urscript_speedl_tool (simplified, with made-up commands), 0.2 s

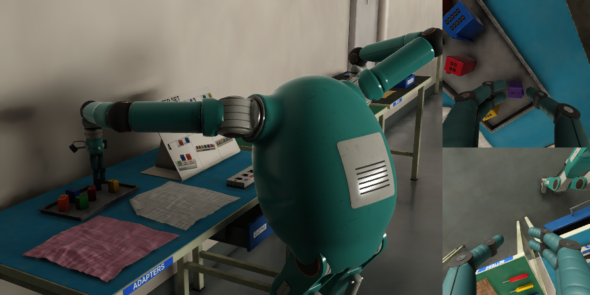R 500 501 2093, 0 100 -1, -80 0 -60, 40, tips 0 -29 145, 12 28 146, -12 28 146. L -439 633 1850, 0 100 0, -40 0 92, 32, tips 0 25 145, 12 -24 147, -12 -24 147. Base. Camera 1481, 0 28 96, 100 2 0

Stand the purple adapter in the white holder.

right: speedl(in_tool([0.000, 0.000, 0.000, 0.00, 0.00, 0.00]), a=5)
right: rq_move(174)
right: set_thumb([0.000, 0.000, 0.000])
right: set_index([0.000, 0.000, 0.000])
right: set_middle([0.000, 0.000, 0.000])
left: speedl(in_tool([0.000, 0.000, 0.000, 0.00, 0.00, 0.00]), a=5)
left: rq_move(211)
left: set_thumb([0.000, -0.013, 0.000])
left: set_index([0.000, 0.013, 0.000])
left: set_middle([0.000, 0.013, 0.000])
set_base([0.000, 0.000, 0.00])
